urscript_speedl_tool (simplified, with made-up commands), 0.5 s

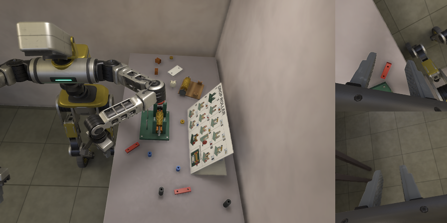R -594 931 248, 2 80 -60, -100 0 -3, 29. L -225 934 464, -1 100 0, -74 -1 67, 49. Base. Camera 1166, 5 80 59, 100 -6 0

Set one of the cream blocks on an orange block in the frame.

right: speedl(in_tool([0.000, -0.001, 0.001, 0.00, 0.00, 0.00]), a=5)
right: rq_move(188)
left: speedl(in_tool([0.000, 0.000, 0.000, 0.00, 0.00, 0.00]), a=5)
left: rq_move(141)
set_base([0.032, 0.003, 0.413])
